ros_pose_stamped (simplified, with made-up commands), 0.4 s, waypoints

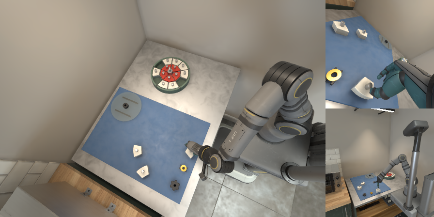R 358 245 83, 0 0 -100, 94 -33 0, 16, tips 13 20 105, 13 59 105, 5 37 62. Base. Camera 374 345 855, 24 -28 -93, -90 -43 -10
pose: {position: {x: 0.3578, y: 0.2453, z: 0.0832}, orientation: {x: 0.816, y: 0.578, z: 0.000, w: 0.000}}
gripper: {position: 0.0157}
thumb: {thumb_x: 0.0125, thumb_y: 0.0197, thumb_z: 0.1045}
index: {index_x: 0.0129, index_y: 0.0594, index_z: 0.1050}
middle: {middle_x: 0.0053, middle_y: 0.0366, middle_z: 0.0625}
base: {forward: 0.0000, left: 0.0000, turn_left: 0.000}

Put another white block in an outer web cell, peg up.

pose: {position: {x: 0.3587, y: 0.2443, z: 0.0669}, orientation: {x: 0.816, y: 0.578, z: 0.001, w: 0.000}}
gripper: {position: 0.0159}
thumb: {thumb_x: 0.0125, thumb_y: 0.0213, thumb_z: 0.1045}
index: {index_x: 0.0129, index_y: 0.0583, index_z: 0.1050}
middle: {middle_x: 0.0053, middle_y: 0.0367, middle_z: 0.0627}
base: {forward: 0.0000, left: 0.0001, turn_left: 0.000}
